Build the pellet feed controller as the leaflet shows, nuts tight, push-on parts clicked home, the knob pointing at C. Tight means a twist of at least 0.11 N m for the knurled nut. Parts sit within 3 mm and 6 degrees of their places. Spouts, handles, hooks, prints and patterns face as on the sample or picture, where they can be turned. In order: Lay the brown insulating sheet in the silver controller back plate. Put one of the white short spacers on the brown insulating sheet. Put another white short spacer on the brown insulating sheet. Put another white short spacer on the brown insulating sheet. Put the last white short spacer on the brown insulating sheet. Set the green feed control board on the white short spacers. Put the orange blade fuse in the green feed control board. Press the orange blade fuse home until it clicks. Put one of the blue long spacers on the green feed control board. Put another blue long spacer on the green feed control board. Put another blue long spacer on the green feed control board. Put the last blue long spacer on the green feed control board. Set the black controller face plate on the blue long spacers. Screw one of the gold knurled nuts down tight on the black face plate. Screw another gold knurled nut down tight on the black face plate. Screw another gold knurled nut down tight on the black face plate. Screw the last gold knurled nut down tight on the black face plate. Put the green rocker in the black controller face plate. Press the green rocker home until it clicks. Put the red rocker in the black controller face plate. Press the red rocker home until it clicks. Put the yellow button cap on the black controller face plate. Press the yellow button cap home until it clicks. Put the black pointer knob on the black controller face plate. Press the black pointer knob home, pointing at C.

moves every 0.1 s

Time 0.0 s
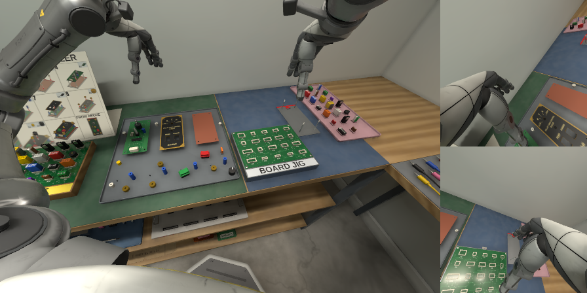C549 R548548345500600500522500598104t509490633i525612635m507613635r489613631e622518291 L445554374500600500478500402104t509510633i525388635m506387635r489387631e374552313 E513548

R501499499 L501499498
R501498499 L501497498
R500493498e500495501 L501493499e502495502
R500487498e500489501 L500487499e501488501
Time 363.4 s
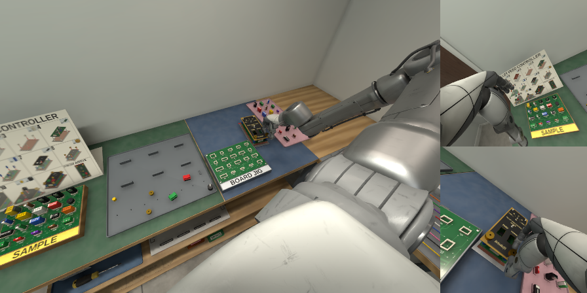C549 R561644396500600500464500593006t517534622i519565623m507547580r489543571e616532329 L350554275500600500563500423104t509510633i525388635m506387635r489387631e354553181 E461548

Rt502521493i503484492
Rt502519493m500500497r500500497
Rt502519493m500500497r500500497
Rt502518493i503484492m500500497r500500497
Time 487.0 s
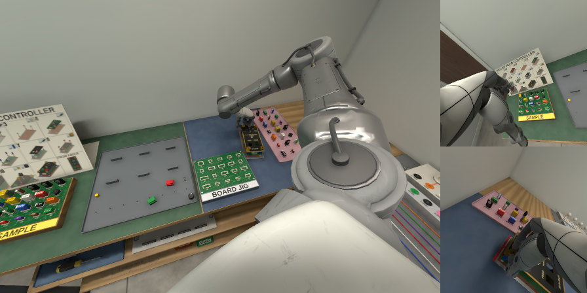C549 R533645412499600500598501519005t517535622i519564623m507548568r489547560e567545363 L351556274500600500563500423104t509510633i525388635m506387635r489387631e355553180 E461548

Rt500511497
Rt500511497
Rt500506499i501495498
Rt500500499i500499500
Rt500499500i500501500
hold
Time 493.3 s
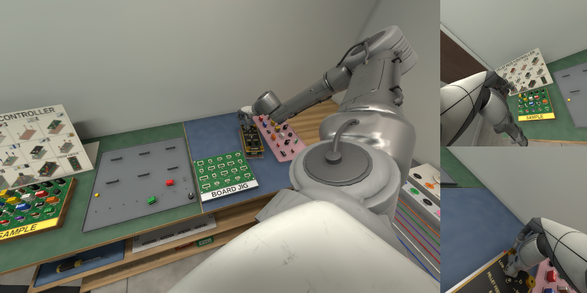C549 R532645413498600499456500590005t517535623i519565623m507548567r489546561e595536349 L350555274500600500563500423104t509510633i525388635m506387635r489387631e354553180 E461548

R500499497500555499500t501512496i501491496
R500499497500555498500t501511496e474503517
R499499497500555498500t501511496
R499499497500555498500t501511496e460507522
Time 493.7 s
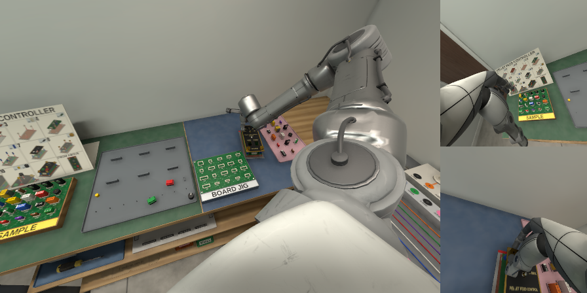C549 R532645413497600500536501593005t517536622i519565623m507548567r489547560e587537355 L351556274500600500563500423104t509510633i525388635m506387635r489387631e355553180 E461548

R499499498500556498500t501511496
R500498498500555498500t501511497
R500498498500555498500t501511496e457511517
R500499498499552498500t501511496
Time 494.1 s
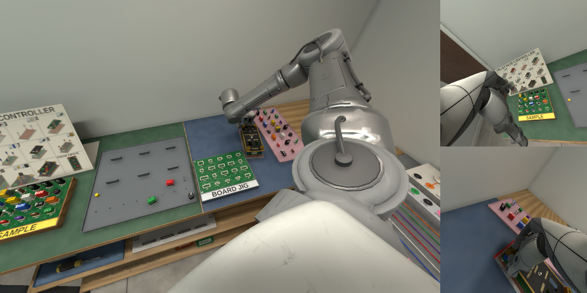C549 R532645413498600501592501538005t517536622i519565623m507548567r489547560e571541362 L351555274500600500563500423104t509510633i525388635m506387635r489387631e355553180 E461548

R500498498499532498500t501511496
R500498498499512498500t501511496
Rt501511497
Rt501511497
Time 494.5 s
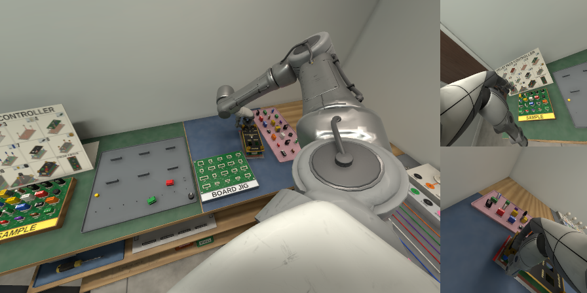C549 R532645412500600500598500519005t517536622i519565623m507548567r489547560e565542364 L351555274500600500563500423104t509510633i525388635m506387635r489387631e355553180 E461548

Rt500508498i501493497
Rt500503499i500497499
Rt500500499i500501500
Rt500499500
hold
Rt500499500i500501500
Rt500497500i500503500
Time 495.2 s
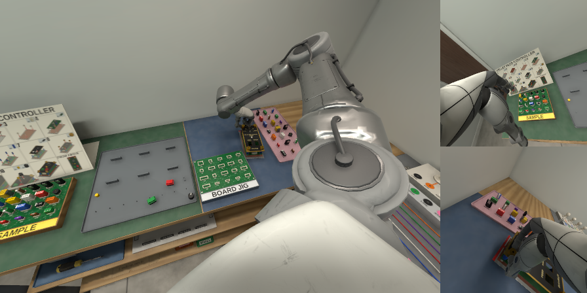C549 R532645412500600500598500519008t517533622i518567624m507548567r489547560e565543364 L351555274500600500563500423104t509510633i525388635m506387635r489387631e355553180 E461548

Rt499495499i499505499
Rm500500501r500500501
Rt500498500i500502500m500499506r500498505
R501499499500496500500i500501501m500498508
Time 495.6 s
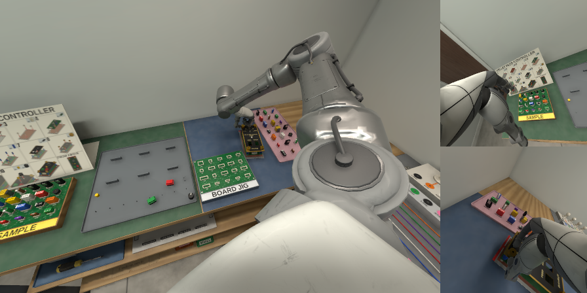C549 R532645412500600500598500520014t516529622i518572623m507548571r489545563e565542364 L351555274500600500563500423104t509510633i525388635m506387635r489387631e355553180 E461548

R501499500500477500500m500499509r500499506
R501499500500457501500m500500507r500499506e524490492
R502499498500447501500r500499506
R501499497501445501500
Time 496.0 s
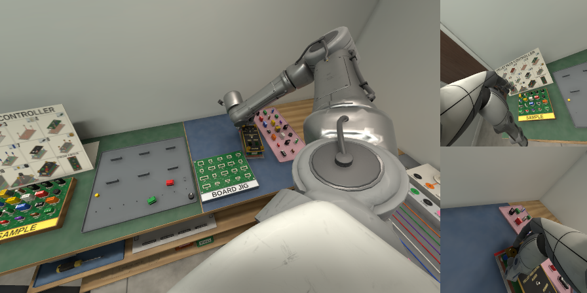C549 R532645413500600500568500573014t516529622i518572624m507547579r489544570e574539361 L351555274500600500563500423104t509510633i525388635m506387635r489387631e355553180 E461548

R501499498501444501500m500500501
R501499500500444501500e536491481
R501499500500444501500m500500501
R501499500500444502500
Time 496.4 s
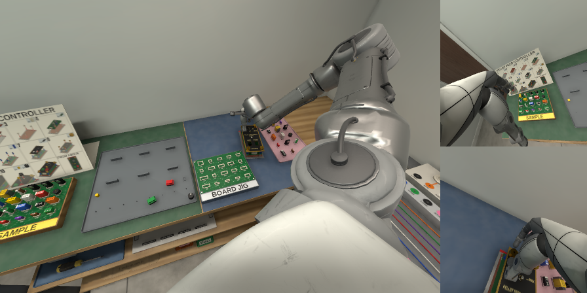C549 R532645413501600500492501600014t516529622i518572624m507547580r489544571e589536353 L351555274500600500563500423104t509510633i525388635m506387635r489387631e355553180 E461548

R501499499500444502500
R501498499500444501500
R502498499500445501500
R503498499499445501500
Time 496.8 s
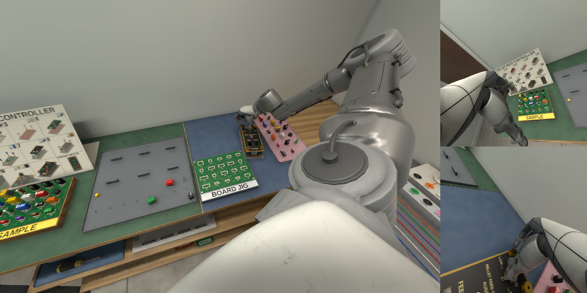C549 R532645413501600500422501562014t516529622i518572624m507547580r489544571e596538349 L350555274500600500563500423104t509510633i525388635m506387635r489387631e355553180 E461548

R502499499499444501500
R500498500500444501500
R500498500500445501500
R500498500499445501500
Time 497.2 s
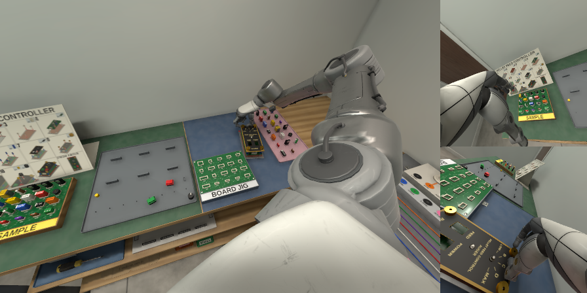C549 R532645413500600501401500485014t516529622i518572624m507547580r489544571e589547354 L351555274500600500563500423104t509510633i525388635m506387635r489387631e354553180 E461548

R499498500499444500500
R499498499499445499500
R498498499499445499500
R498498498500445499500
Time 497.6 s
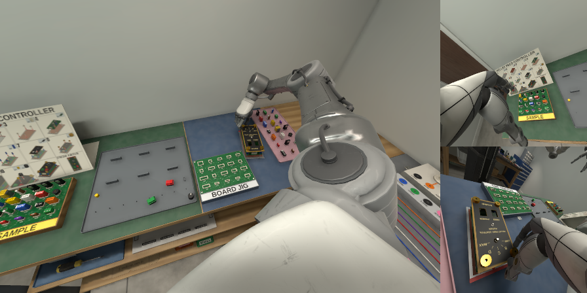C549 R532646413499600500443500418014t516529622i518572624m507547580r489544571e569559362 L351555274500600500563500423104t509510633i525388635m506387635r489387631e355553180 E461548

R498497498500444499500
R499497497500444498500
R498497497500444498500
R499497497500448499500
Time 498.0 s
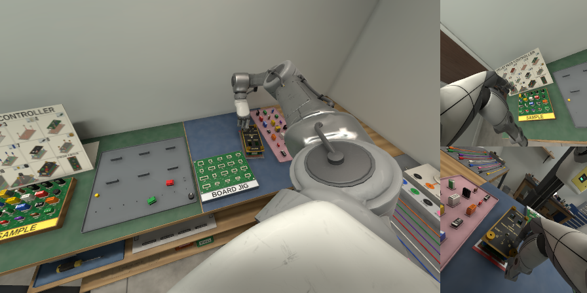C549 R532646413499600501522501402014t516529622i518572624m507547580r489544571e552560366 L351555274500600500563500423104t509510633i525388635m506387635r489387631e355553180 E461548

R500497498499467499500
hold
R500499499500498499500
R500499499
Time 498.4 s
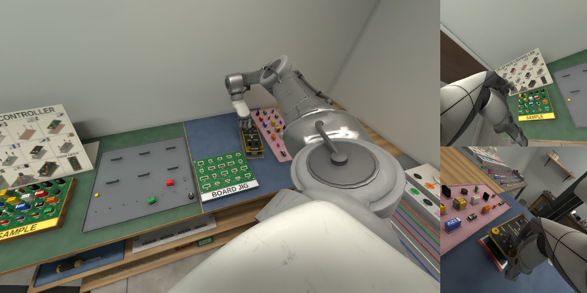C549 R532645413500600500540500409014t516529622i518572624m507547580r489544571e549557366 L351555274500600500563500423104t509510633i525388635m506387635r489387631e355553180 E461548

hold
hold
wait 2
R500498498
hold
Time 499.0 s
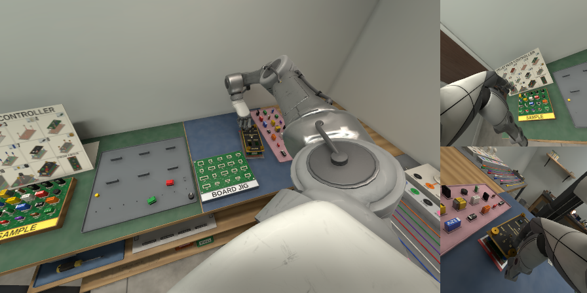C549 R532645412500600500540500408014t516529622i518572624m507547580r489544571e549557366 L351555274500600500563500423104t509510633i525388635m506387635r489387631e355553180 E461548

hold
R501499498
hold
Rt500503500i500496500
Rt501505500i501495500
Ri501495500
Rt501505500i501495500
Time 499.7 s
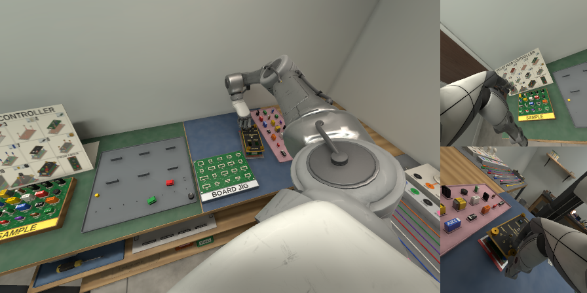C549 R532645412500600500540500408008t517533622i519568624m507547580r489544571e549557366 L351555274500600500563500423104t509510633i525388635m506387635r489387631e355553180 E461548

Rt500499500i500495500
Rt500499500i500495500
Rt500503499i500498498
Rt501509498i501495497m500500497r500500498
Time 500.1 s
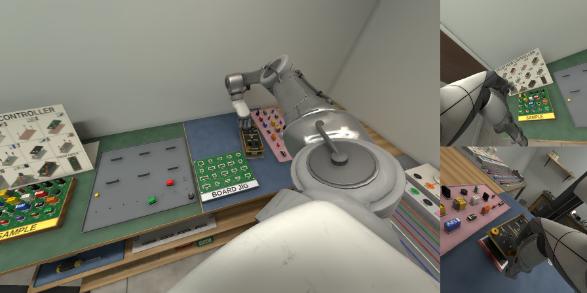C549 R532645412500600500540500408007t517532622i519565624m507547580r489544571e549557366 L351555274500600500563500423104t509510633i525388635m506387635r489387631e355553180 E461548

Rt501513496i501491495r500500497
Rt501512497i502490496m500500496r500500497
Rt501511497m500500497r500500497
Rt501511497m500500497r500500497
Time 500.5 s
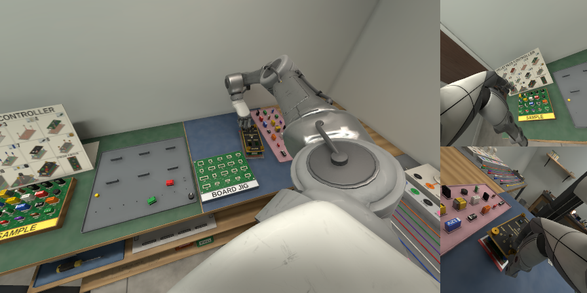C549 R532645412500600500540500408004t517535622i519565624m507547576r489544568e549557366 L351555274500600500563500423104t509510633i525388635m506387635r489387631e355553180 E461548

Rt500511497m500500497r500500497
Rt501511496i501490495m500500497r500501497
R500499498500512500500t501511496m500500497r500501497
R500499498500534500500t501511496m500500497r500501497
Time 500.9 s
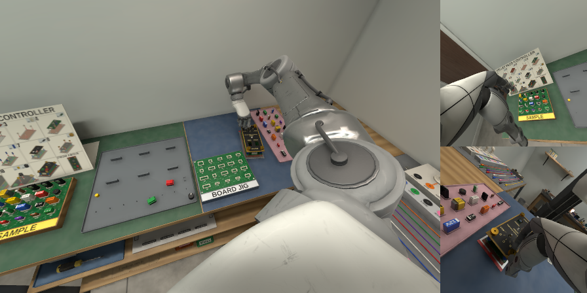C549 R532645412501600500534500406004t517535622i519564623m507547572r489545564e549558366 L351555274500600500563500423104t509510633i525388635m506387635r489387631e355553180 E461548

R500499499501550501500t501511497m500500497r500501497
R502499500501555501500t501510497m500500497e528509495
R502499499500555501500t501510497m500501498r500501498
R502499499500555501500t501510497m500501498
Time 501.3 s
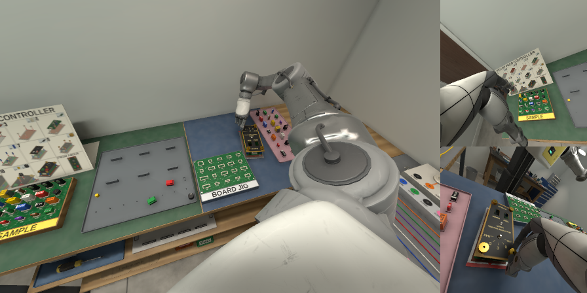C549 R532645413501600500459501409004t517535622i519565623m507547569r489546561e561561364 L351555274500600500563500423104t509510633i525388635m506387635r489387631e355553180 E461548

R502499499500556501500t501510497
R502499499501556501500t501510497m500501499r500501500
R502499498501555501500t501510497
R502499498501555501500t500510497e545474479
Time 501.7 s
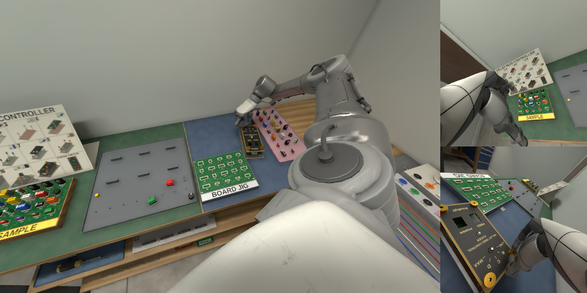C549 R532645413501600500405501468005t517535622i519565623m507549567r489547560e584553357 L351556274500600500563500423104t509510633i525388635m506387635r489387631e355553180 E461548

R502499498501556501500t500510497
R502499497501556501500t500510497
R502499497501556501500t500510497
R501499497501555500500t500510497
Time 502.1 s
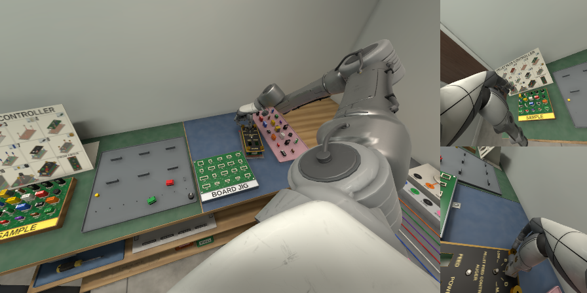C549 R532645413500600499412501548005t517536622i518565623m507549567r489547560e596542349 L351555274500600500563500423104t509510633i525388635m506387635r489387631e355553180 E461548

R500499497501555500500t500510497
R499498497502556500500t500510497e484481508
R500499497501556500500t500510497
R501500496500555499500t500511496i502491496
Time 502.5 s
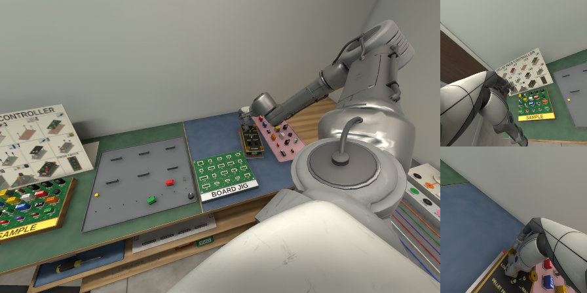C549 R532645413498600499476500597005t517535622i519565623m507549567r489547560e592534351 L351555274500600500563500423104t509510633i525388635m506387635r489387631e355553180 E461548

R500499496500555498500t500510497i502490496e468502519
R500499496500555498500t500510497e460505522
R500499497500555498500t500510497e456507522
R500500497500555498500t500510497
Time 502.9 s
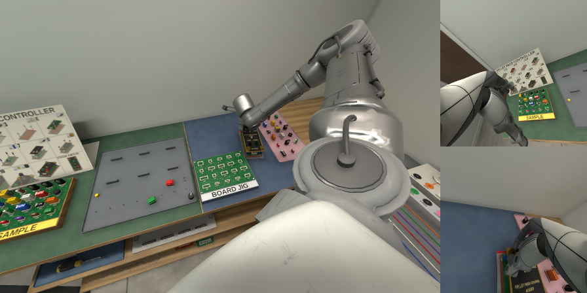C549 R532645413498600500554501584005t517535622i519565624m507549567r489547560e579536358 L351556274500600500563500423104t509510633i525388635m506387635r489387631e355553180 E461548

R500499497499555498500t500510497e454509518
R500499498499555498500t500510497
R500499498499543498500t500510497
R500499497499521498500t500510497
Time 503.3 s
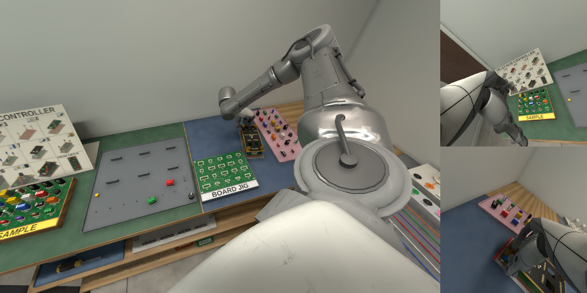C549 R532645413499600500597501524005t517535622i519565624m507549567r489547560e564539364 L351556274500600500563500423104t509510633i525388635m506387635r489387631e355553180 E461548

Rt500510497
Rt500510496
Rt500510496
Rt500505499i501495498
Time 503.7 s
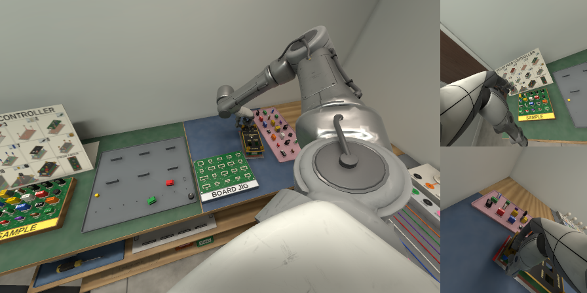C549 R532645412499600500598501520005t517536622i519565624m507549567r489547560e563540364 L351555274500600500563500423104t509510633i525388635m506387635r489387631e355553180 E461548

Rt500500501i500499500
Rt500499500i500501500
Rt500499500
Rt500499500
Rt500499500i500501500
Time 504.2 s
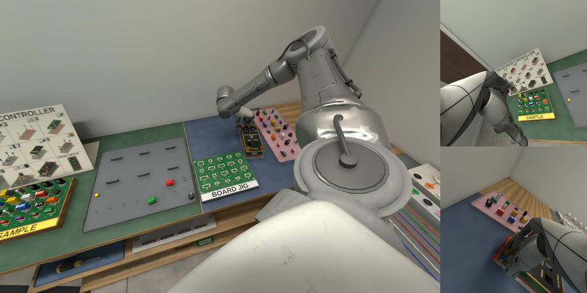C549 R532645412500600500598500520008t517534622i519567624m507549567r489547560e563540364 L351555274500600500563500423104t509510633i525388635m506387635r489387631e355553180 E461548

Rt499495500i499505500m500500501
Rt499494500i499507500m500499506r500498505
Rt500496500i499505499
Rt500499500i499501500m500500506r500499506
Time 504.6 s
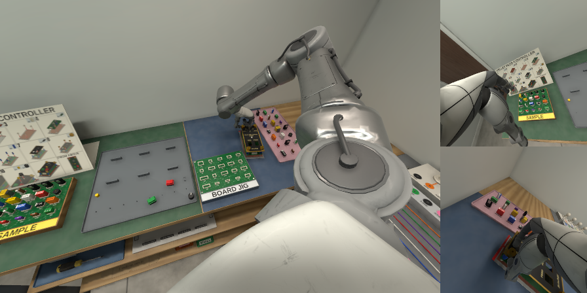C549 R532645412500600500598500520015t516529622i518573624m507548573r489545565e563540364 L351556274500600500563500423104t509510633i525388635m506387635r489387631e355553180 E461548

R501499500500488500500m500500506r500499506
R501499500500466500500m500500506r500499505e517494495
R501499499501451501500m500499505r500498504
R501499498501446501500r500499502
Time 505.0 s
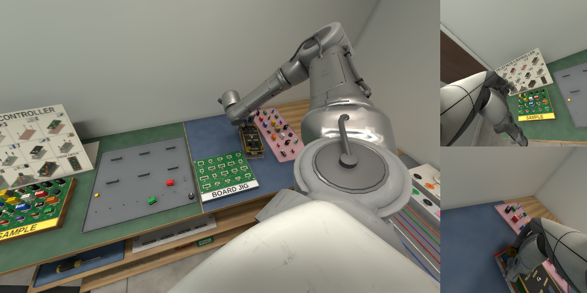C549 R532645412500600500575500566014t516529622i518572624m507547579r489543570e570537362 L351556274500600500563500423104t509510633i525388635m506387635r489387631e355553180 E461548

R501499498500444501500e538492484
R501499498500444501500
R500499499500444501500
R501499499500444501500e532497482
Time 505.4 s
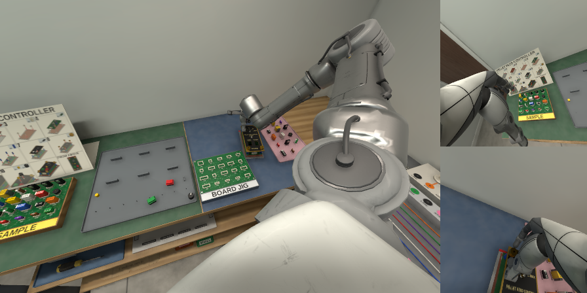C549 R532645413501600500503500600014t516529622i518572624m507547580r489543571e586535355 L351555274500600500563500423104t509510633i525388635m506387635r489387631e355553180 E461548

R501499500500444502500
R501498499500444502500
R501499499500444501500
R503499499499445501500
